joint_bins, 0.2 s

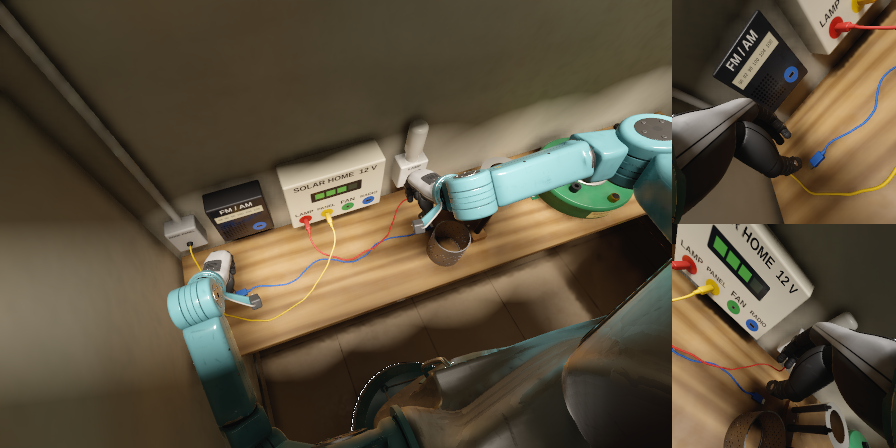R joints 85 22 -94 113 39 -90 90, 465 -40 178, 3 -6 -100, 100 5 3, 32, tips 15 23 124, 21 71 125, 4 71 125. L joints 6 24 18 114 30 -81 -10, 442 403 102, 3 6 -100, -100 6 -3, 33, tips 15 -23 125, 21 -71 125, 4 -70 125. Torso joints 351. Base. Camera 118 229 821, 48 -11 -87, -27 -96 -3

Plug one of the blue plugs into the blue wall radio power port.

128 128 128 128 128 128 128 87 128 128 128 128 128 128 128 128 128 125 118 130 114 111 144 133 87 128 128 128 128 128 128 128 128 128 128 128 128 128
